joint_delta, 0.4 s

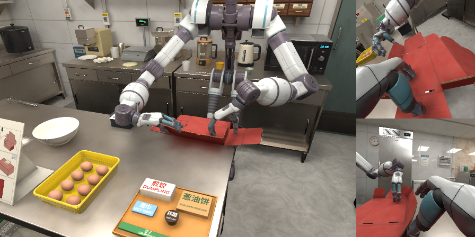R joints 65 29 -41 51 125 -86 -65, 744 -155 867, -39 64 -67, 36 77 53, 99, tips 21 -2 154, 30 117 155, 6 118 154. L joints 53 34 -43 102 64 -78 -33, 633 92 829, -3 12 -99, -24 96 13, 87, tips 21 -4 153, 29 -112 154, 6 -111 154. Torso joints 505. Base. Camera 1638 207 1464, -82 -30 -49, -33 94 -2

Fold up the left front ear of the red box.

R409546546707520612513501t501500500i500500500m500500500 L504495490491486493506505t500500500i501495499m499496501 B500500500
